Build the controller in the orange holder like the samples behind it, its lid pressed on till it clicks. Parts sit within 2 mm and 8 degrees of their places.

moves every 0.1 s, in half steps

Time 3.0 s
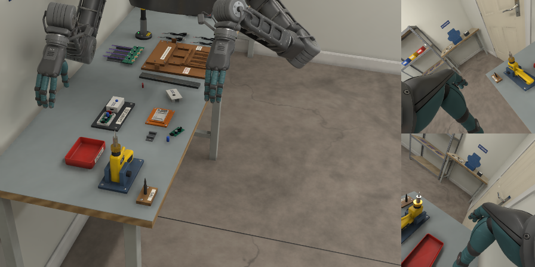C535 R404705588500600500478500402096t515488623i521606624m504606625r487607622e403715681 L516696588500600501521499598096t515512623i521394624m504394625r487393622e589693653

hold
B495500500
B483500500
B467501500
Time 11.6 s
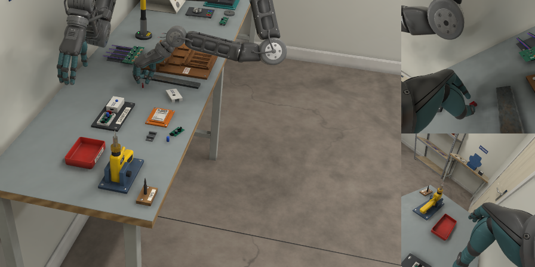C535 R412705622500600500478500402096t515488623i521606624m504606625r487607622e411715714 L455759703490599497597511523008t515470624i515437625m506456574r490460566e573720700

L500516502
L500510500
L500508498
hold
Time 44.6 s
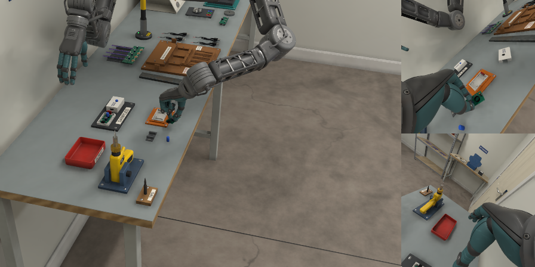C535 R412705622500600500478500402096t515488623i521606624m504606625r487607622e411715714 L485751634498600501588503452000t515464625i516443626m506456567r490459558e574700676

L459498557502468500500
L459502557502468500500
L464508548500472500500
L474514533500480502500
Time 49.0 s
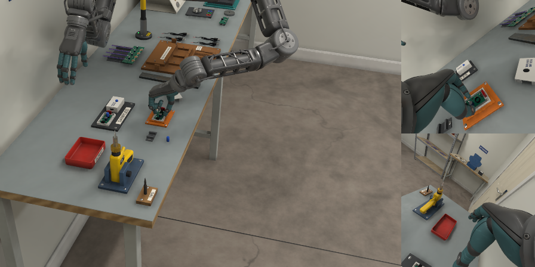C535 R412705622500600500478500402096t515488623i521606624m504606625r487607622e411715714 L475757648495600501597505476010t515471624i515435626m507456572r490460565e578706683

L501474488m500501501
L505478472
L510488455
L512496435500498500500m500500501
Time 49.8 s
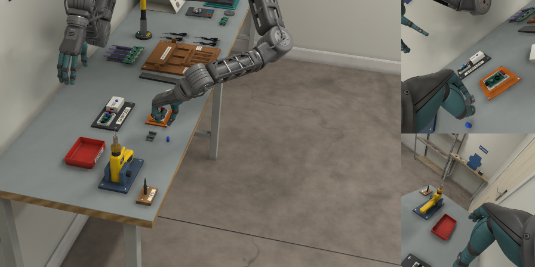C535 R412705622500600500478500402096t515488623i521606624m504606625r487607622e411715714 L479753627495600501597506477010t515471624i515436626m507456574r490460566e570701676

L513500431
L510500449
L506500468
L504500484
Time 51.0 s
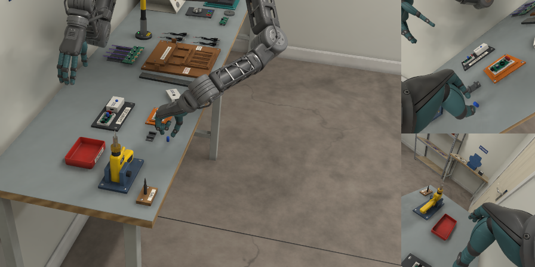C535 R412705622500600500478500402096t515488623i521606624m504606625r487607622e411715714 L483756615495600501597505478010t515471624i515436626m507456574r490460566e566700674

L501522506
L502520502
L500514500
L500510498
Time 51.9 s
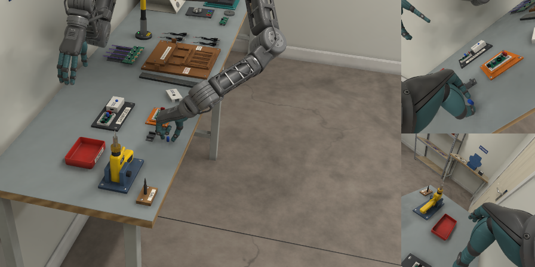C535 R412705622500600500478500402096t515488623i521606624m504606625r487607622e411715714 L484761616495600501597505478009t515470624i515436626m507456574r490460566e565702675

Lt500496500
Lt500496500i500506500
Lt500496500i500505500
Lt500496500i501506500
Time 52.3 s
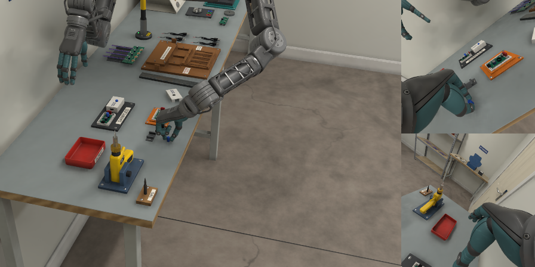C535 R412705622500600500478500402096t515488623i521606624m504606625r487607622e411715714 L484761616495600501597505478001t515466624i516443626m507456574r490460566e565702675

Lt500498500i501504499
Lt500494498i501507497m500500498r500500498
L500496500t501493497i501508496m500500497r500500497
L500486502t501490497i501509497
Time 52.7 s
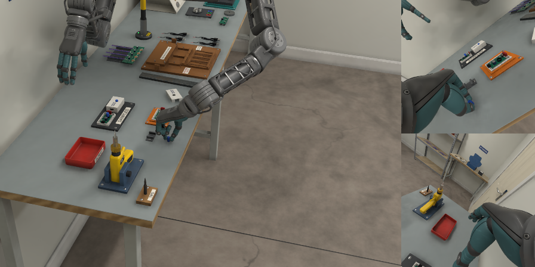C535 R412705622500600500478500402096t515488623i521606624m504606625r487607622e411715714 L484761616495600501597505478000t515465624i516445625m507456573r490460564e565702675

L500472504500500498500m500500497r500500497
L499462506t501491498m500500497r500500497
L496460518500500496500t501492498m500500497e519486494
L489466537499500494500m500500497r500500497e524488499
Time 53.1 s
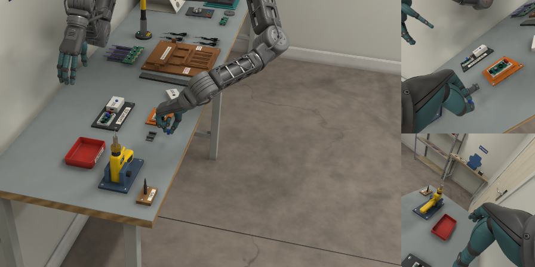C535 R412705622500600500478500402096t515488623i521606624m504606625r487607622e411715714 L483754618497600501597504478000t515465624i516445626m507456569r490460561e568700674

L485478555499500492500
L481492570499500490500m500500497r500499498
L480498578498502488500
L478500580498502488500
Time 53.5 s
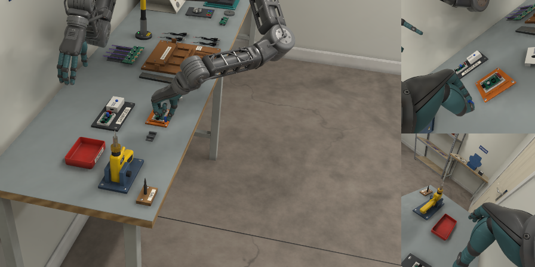C535 R412705622500600500478500402096t515488623i521606624m504606625r487607622e411715714 L480750632504600499597496477000t515465624i516445626m507456566r490459559e573700676

L478502578498500488500m500499498r500499499
L481502574498500488500
L484506561499500490500
L488512545499500492500
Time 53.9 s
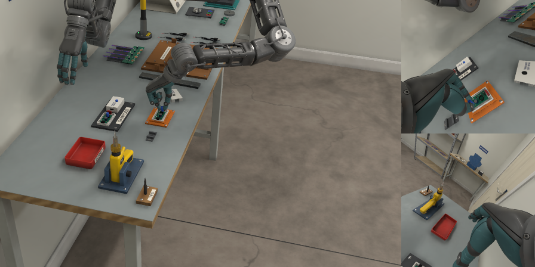C535 R412705622500600500478500402096t515488623i521606624m504606625r487607622e411715714 L476751648513599497597487477000t515465624i516445626m507455564r490458558e573702677

L493514527
L496514514500500498500
L500510504
hold
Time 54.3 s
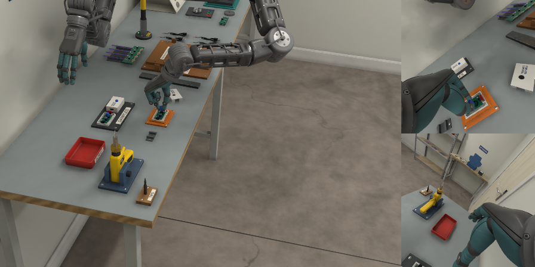C535 R412705622500600500478500402096t515488623i521606624m504606625r487607622e411715714 L475754652516599497596484478000t515465624i516445626m507455564r490458558e573703678

hold
hold
L500502500
L500504504500500502500
L499506506501500504500
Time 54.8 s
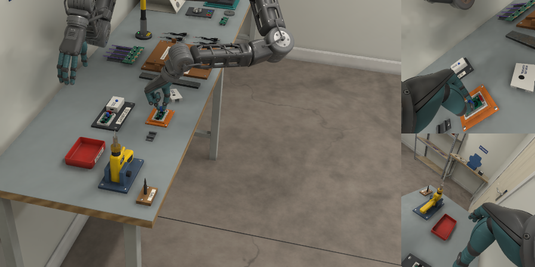C535 R412705622500600500478500402096t515488623i521606624m504606625r487607622e411715714 L475755652515599497596485478000t515465624i516445626m507455564r490458558e573703679

L500508504501500506500
L500508502
L500508500500500502500
L500506500
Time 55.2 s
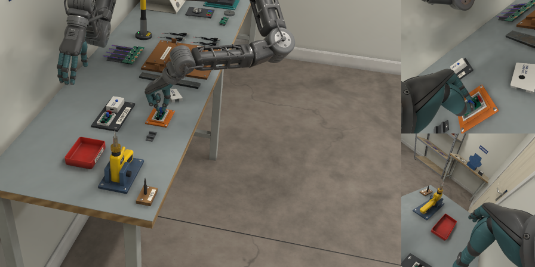C535 R412705622500600500478500402096t515488623i521606624m504606625r487607622e411715714 L475756653512599497597488478000t515465624i516445626m507455564r490458558e574704680

L500504500
L500504500
L498502502
L498502502501500504500
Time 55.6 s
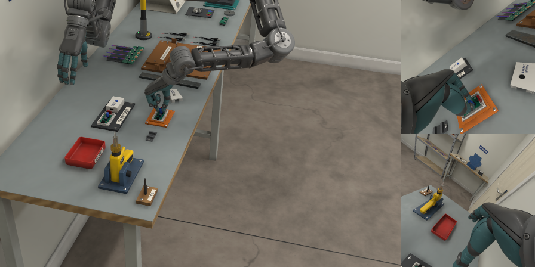C535 R412705622500600500478500402096t515488623i521606624m504606625r487607622e411715714 L474757653512599497597488478000t515465625i516445626m507455564r490458558e574704680

L502502498504500515500
L506502499505500521500
L506504499505500523500
L506504499503500521500
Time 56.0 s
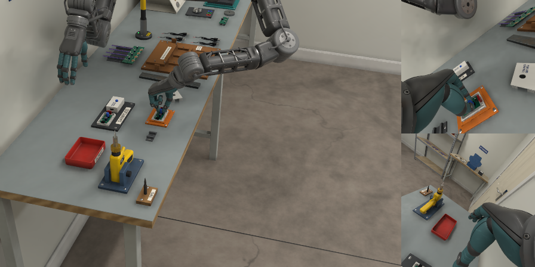C535 R412705622500600500478500402096t515488623i521606624m504606625r487607622e411715714 L475757653499600501597501477000t515465625i516445626m507455564r490458558e578706684

L506506499502500514500
L502504498503500508500
hold
L500502500
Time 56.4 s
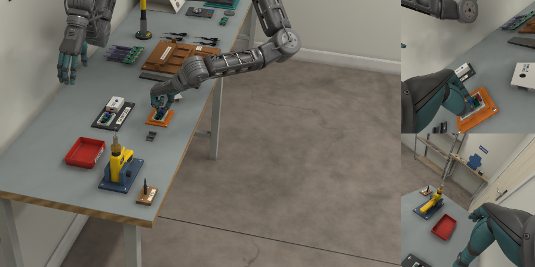C535 R412705622500600500478500402096t515488623i521606624m504606625r487607622e411715714 L475758652491600503597509478000t515465625i516445626m507455564r490458558e580707686

Lt502491498i501508498
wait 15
Li501508497
Lt501496499i501504499
Lt500501500i500499500
Lt500502500i500498500
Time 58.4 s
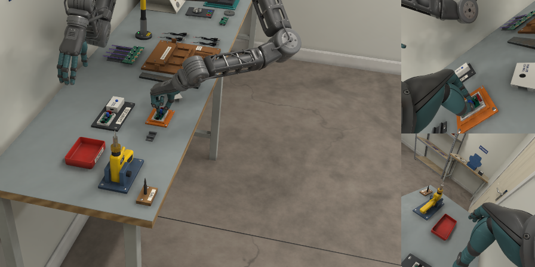C535 R412705622500600500478500402096t515488623i521606624m504606625r487607622e411715714 L475758652491600503597509478001t515466625i516444627m507455564r490458558e580707686

Lt500504500i499496500
Lt500511500i498487499m500500502r500501502
Lt500525499i499476499m500499504r500501505
Lt500526499i499477499m500501506r500501506
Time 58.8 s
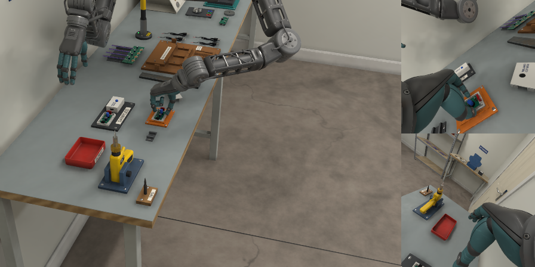C535 R412705622500600500478500402096t515488623i521606624m504606625r487607622e411715714 L475758653491600503597509478026t515482625i515427626m507455567r490459561e580707686

Lt500515499m499500504r500501505
Lt500503500i500495500m499501505r500501504
Lt500497500m500501505
L500494500m500501504
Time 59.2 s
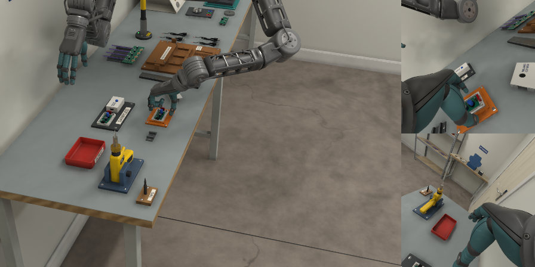C535 R412705622500600500478500402096t515488623i521606624m504606625r487607622e411715714 L475758653491600503597509478038t515490624i515417626m506456572r490460565e580707686

L500488500
L502480500500502500500
L502472502500504500500
L501474506500512500500
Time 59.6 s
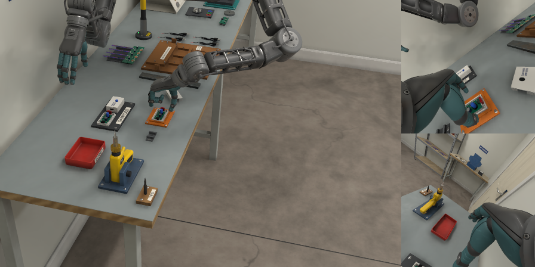C535 R412705622500600500478500402096t515488623i521606624m504606625r487607622e411715714 L476753653491600503596509475037t515489624i515418626m506456574r490460566e581706685

L501484512500522500500
L502492520500534498500
L503496525498546498500
L504500529498556498500
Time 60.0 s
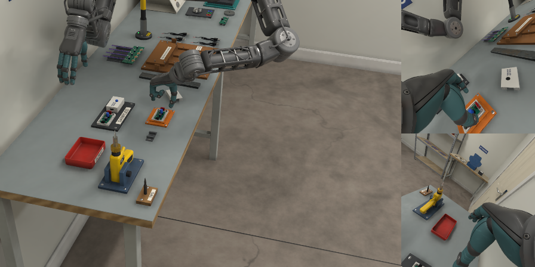C535 R412705622500600500478500402096t515488623i521606624m504606625r487607622e411715714 L476751657493600504586508449037t515489624i515418626m506456574r490460566e578704682

L506502535500566498500
L507502541500576498500
L506500545498582498500
L506498549496586498500e445484469
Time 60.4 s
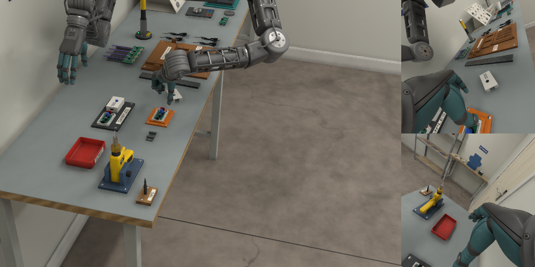C535 R412705622500600500478500402096t515488623i521606624m504606625r487607622e411715714 L478752667497600506543506410037t515489624i515418626m506456574r490460566e569703677

L506500551498592498500
L508500551498594498500
L506500551498592500500e443468469
L506500551498590500500e447438453
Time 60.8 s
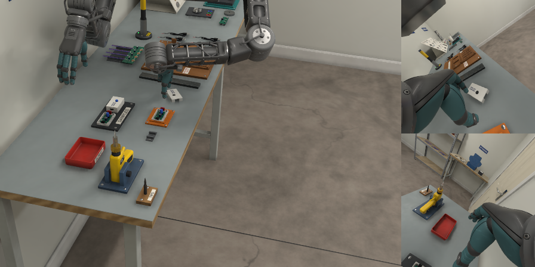C535 R412705622500600500478500402096t515488623i521606624m504606625r487607622e411715714 L479751678501600504475504403037t515489624i515418626m506456574r490460566e556698671

L508500547498588500500e444422451
L508500545498582500500e443422459
L509500543498574500500e445440473
L507502537500564500500e455472490
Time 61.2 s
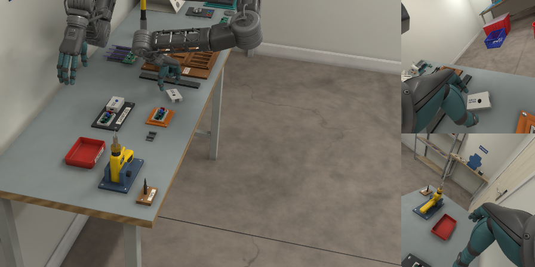C535 R412705622500600500478500402096t515488623i521606624m504606625r487607622e411715714 L481751687502600501425503434037t515489624i515418626m506456574r490460566e544683662

L506502531500556500500e466490500
L503504525500544500500e474494501
L502510518500532502500
L501512512500520502500
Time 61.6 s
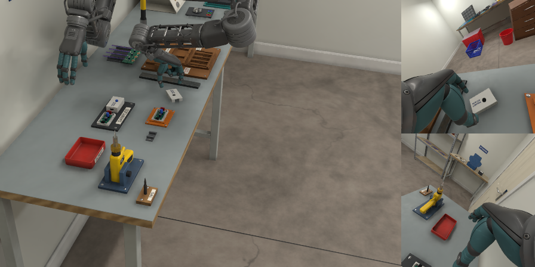C535 R412705622500600500478500402096t515488623i521606624m504606625r487607622e411715714 L482753692502600501409502459037t515489624i515418626m506456574r490460566e538681662

L501510506500510500500
L500506502
L500504500
L500502500500500500500
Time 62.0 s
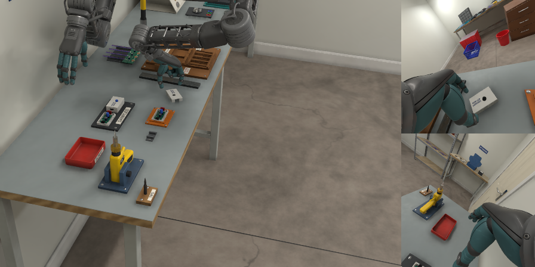C535 R412705622500600500478500402096t515488623i521606624m504606625r487607622e411715714 L482754693502600501408502462037t515489624i515418626m506456574r490460566e537682662

hold
hold
L502500496
L505504491
L510508485
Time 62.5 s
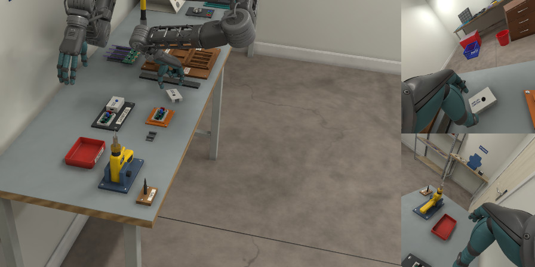C535 R412705622500600500478500402096t515488623i521606624m504606625r487607622e411715714 L483755692502600501407502462037t515489624i515418626m506456574r490460566e538682662

L513512479
L513516479
L510520483
L505520491500502500500
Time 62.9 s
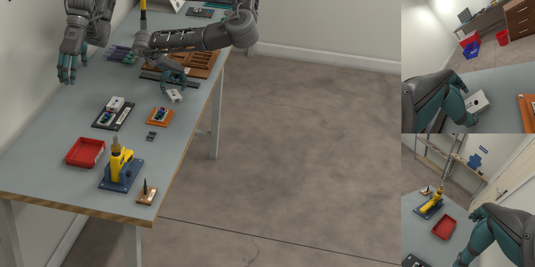C535 R412705622500600500478500402096t515488623i521606624m504606625r487607622e411715714 L485758688502600501408502462037t515489624i515418626m506456574r490460566e540682662

L500518496
L500514500500500500500
L500510500
hold
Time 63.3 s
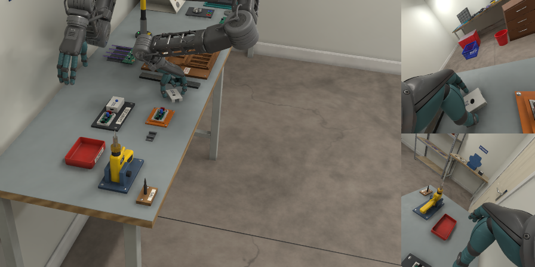C535 R412705622500600500478500402096t515488623i521606624m504606625r487607622e411715714 L485761687502600501407502462037t515489624i515418626m506456574r490460566e540684663

hold
Lt500499500i500501500
Lt500495500i500504500
hold
Lt500496500i500505500
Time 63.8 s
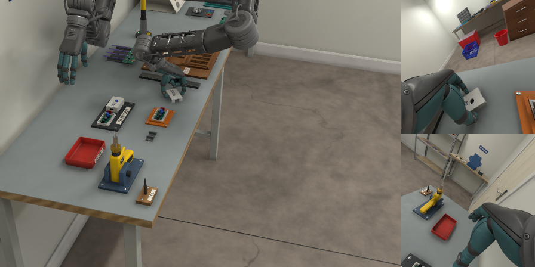C535 R412705622500600500478500402096t515488623i521606624m504606625r487607622e411715714 L485761687502600501407502462031t515485624i515421626m506456574r490460566e540684663

Lt500496500i500505500
Li500506500
Lt500496500i500506500
Lt500496500i500506500
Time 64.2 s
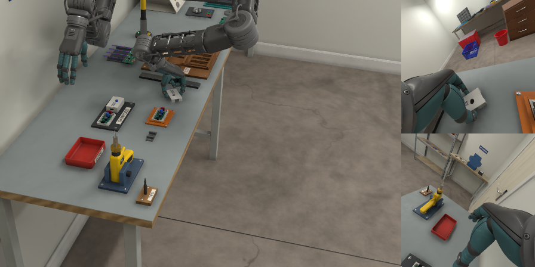C535 R412705622500600500478500402096t515488623i521606624m504606625r487607622e411715714 L485761687502600501407502462025t515482624i515427626m506456574r490460566e540684663

Li500503500
Li501505499
Lt500493499i501509498m500500498r500499498
Lt501490498i502512497m500500497r500500497
Lt501489498i501511498m500500497
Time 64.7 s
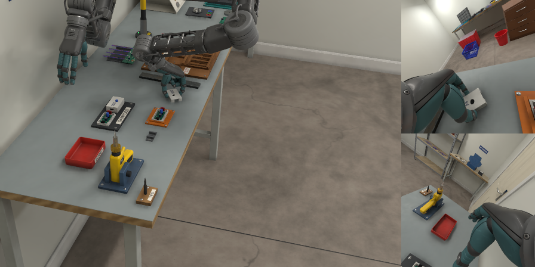C535 R412705622500600500478500402096t515488623i521606624m504606625r487607622e411715714 L485761687502600501407502462024t515481624i515428625m506456573r490460565e540684663

L500494500t501488498i501511498m500500497r500500497
L500484500m500500497r500500497
L500472498500496500500m500500497
L499460496500492500500m500500497r500500497
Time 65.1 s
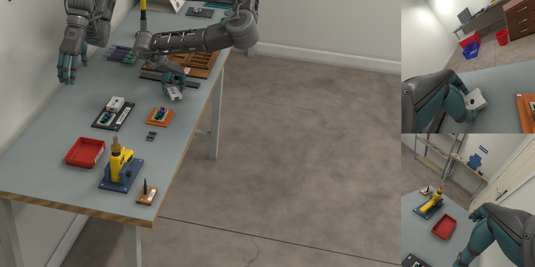C535 R412705622500600500478500402096t515488623i521606624m504606625r487607622e411715714 L485758687502600501408502461023t515481624i515429625m506456569r490460561e541682662

L497454490500482500500
L494460483500468500500m500500497r500499497e510466487
L493472477500454500500e516462486
L490486469500442500500m500500497r500499498e525484493
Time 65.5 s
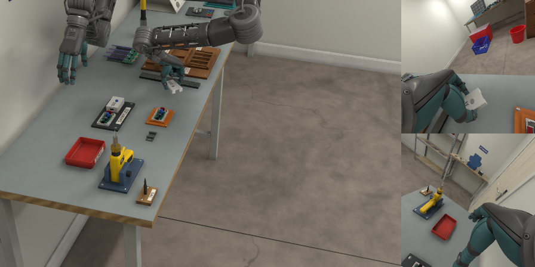C535 R412705622500600500478500402096t515488623i521606624m504606625r487607622e411715714 L484750684501600501419502442023t515481624i515429625m506456565r490459558e544676660

L489496462500430500500e536506500
L487500460500420500500e544512503
L486500454500412500500m500499499r500499499
L486500450500408502500
